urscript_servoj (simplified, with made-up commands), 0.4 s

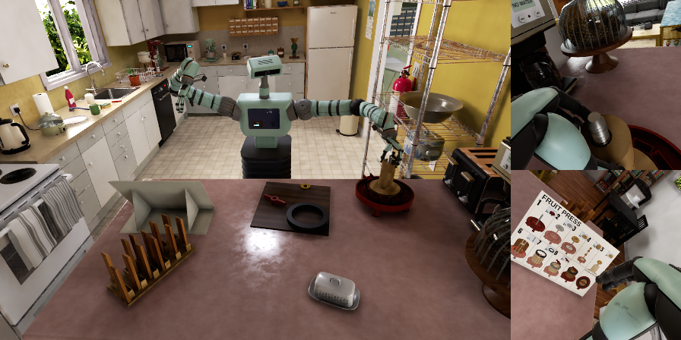R joints 131 100 -81 111 -125 122 -168, 366 -349 421, 0 0 -100, 96 -29 0, 81, tips 13 -10 103, 18 89 104, 3 90 105. L joints 52 93 -42 69 105 -59 69, 537 604 218, 37 -33 -87, -65 -76 1, 35, tips 12 -7 105, 13 -71 106, 5 -38 53. Torso joints 280. Base. Camera 1762 206 879, -86 -14 -50, -13 99 -5
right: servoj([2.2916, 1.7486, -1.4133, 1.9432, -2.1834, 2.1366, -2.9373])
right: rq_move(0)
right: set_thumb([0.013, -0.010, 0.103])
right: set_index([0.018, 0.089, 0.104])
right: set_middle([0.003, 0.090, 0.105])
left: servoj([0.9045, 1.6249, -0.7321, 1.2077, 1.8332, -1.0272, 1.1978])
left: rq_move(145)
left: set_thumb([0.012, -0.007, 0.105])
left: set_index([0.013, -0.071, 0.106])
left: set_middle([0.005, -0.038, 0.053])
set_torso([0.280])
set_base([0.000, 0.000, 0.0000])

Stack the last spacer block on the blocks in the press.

left: servoj([0.9075, 1.6247, -0.7317, 1.2081, 1.8328, -1.0314, 1.1998])
left: rq_move(128)
left: set_thumb([0.012, -0.003, 0.105])
left: set_index([0.013, -0.075, 0.106])
set_base([0.000, 0.000, -0.0002])
